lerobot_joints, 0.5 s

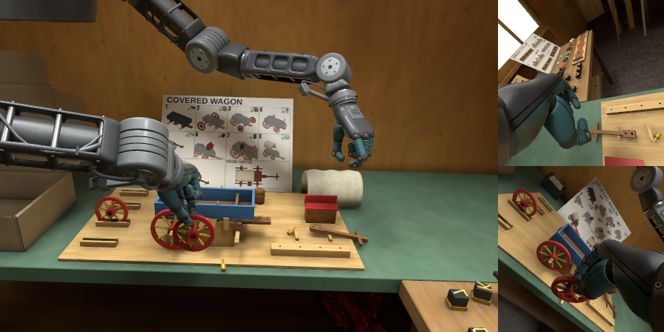R joints 38 38 -66 86 98 -55 -96, 455 -72 966, 18 24 -95, -43 89 14, 3, tips 15 38 124, 24 55 126, 7 56 125, -10 42 56. L joints 42 15 -21 51 49 -60 -42, 694 217 1013, 0 -2 -100, -75 66 -1, 11, tips 17 -29 106, 18 -65 107, 6 -43 74, -10 -40 66. Torso joints 577. Base. Camera 797 -569 1308, -37 85 -37, 91 41 3
{"right_j1.pos": 38.1, "right_j2.pos": 37.7, "right_j3.pos": -66.1, "right_j4.pos": 86.0, "right_j5.pos": 98.4, "right_j6.pos": -54.7, "right_j7.pos": -96.2, "right_grip.pos": 3, "right_thumb_x.pos": 15.1, "right_thumb_y.pos": 37.7, "right_thumb_z.pos": 124.3, "right_index_x.pos": 24.3, "right_index_y.pos": 54.8, "right_index_z.pos": 125.6, "right_middle_x.pos": 7.0, "right_middle_y.pos": 56.0, "right_middle_z.pos": 125.0, "right_ring_x.pos": -10.0, "right_ring_y.pos": 42.1, "right_ring_z.pos": 56.1, "left_j1.pos": 42.5, "left_j2.pos": 15.3, "left_j3.pos": -20.7, "left_j4.pos": 51.4, "left_j5.pos": 49.4, "left_j6.pos": -60.2, "left_j7.pos": -41.9, "left_grip.pos": 11, "left_thumb_x.pos": 17.5, "left_thumb_y.pos": -28.8, "left_thumb_z.pos": 106.4, "left_index_x.pos": 17.9, "left_index_y.pos": -65.4, "left_index_z.pos": 107.4, "left_middle_x.pos": 6.3, "left_middle_y.pos": -43.4, "left_middle_z.pos": 73.8, "left_ring_x.pos": -10.2, "left_ring_y.pos": -40.4, "left_ring_z.pos": 65.9, "t1.pos": 576.8, "forward.pos": 0.0, "left.pos": 0.0, "turn_left.pos": 0.0}

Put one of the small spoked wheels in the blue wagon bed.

{"right_j1.pos": 42.7, "right_j2.pos": 19.8, "right_j3.pos": -66.3, "right_j4.pos": 59.4, "right_j5.pos": 100.9, "right_j6.pos": -56.8, "right_j7.pos": -106.2, "right_grip.pos": 0, "right_thumb_x.pos": 17.8, "right_thumb_y.pos": 58.0, "right_thumb_z.pos": 116.4, "right_index_x.pos": 21.8, "right_index_y.pos": 45.1, "right_index_z.pos": 122.3, "right_middle_x.pos": 5.5, "right_middle_y.pos": 48.0, "right_middle_z.pos": 121.0, "right_ring_x.pos": -10.0, "right_ring_y.pos": 41.4, "right_ring_z.pos": 56.4, "left_j1.pos": 42.4, "left_j2.pos": 15.2, "left_j3.pos": -20.7, "left_j4.pos": 51.3, "left_j5.pos": 49.5, "left_j6.pos": -60.2, "left_j7.pos": -42.0, "left_grip.pos": 11, "left_thumb_x.pos": 17.5, "left_thumb_y.pos": -29.1, "left_thumb_z.pos": 106.4, "left_index_x.pos": 17.8, "left_index_y.pos": -65.5, "left_index_z.pos": 107.5, "left_middle_x.pos": 6.3, "left_middle_y.pos": -43.4, "left_middle_z.pos": 73.9, "left_ring_x.pos": -10.2, "left_ring_y.pos": -40.4, "left_ring_z.pos": 66.0, "t1.pos": 577.5, "forward.pos": 0.0, "left.pos": 0.0, "turn_left.pos": 0.0}
